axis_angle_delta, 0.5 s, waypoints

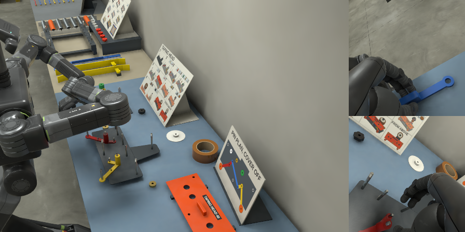R 346 89 153, 2 3 -100, 100 -3 2, 38, tips 15 20 124, 24 73 125, 6 73 125, -10 39 64, -21 39 58. L 219 399 17, 0 17 -99, 100 -1 0, 11, tips 15 -32 125, 24 -59 125, 6 -58 126, -10 -41 66, -21 -39 59. Base. Camera 128 -1243 1063, 32 76 -56, 92 -38 1

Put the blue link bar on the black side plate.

right position: 0.1 0.1 0.1; gripper: 3.9; index: 0.0 0.0 0.0; middle: 0.0 0.0 0.0; ring: 0.0 0.2 0.2; little: 0.0 0.0 0.1
left position: 0.1 0.0 0.0; rotation: 0.31 -0.15 0.94 0.5; gripper: 0.0; thumb: 0.2 -2.0 -0.6; index: -0.2 0.8 -0.2; middle: -0.1 1.0 -0.5; ring: 0.0 0.0 -0.3; little: 0.0 0.0 -0.2
base: 0.0 0.0 0.0
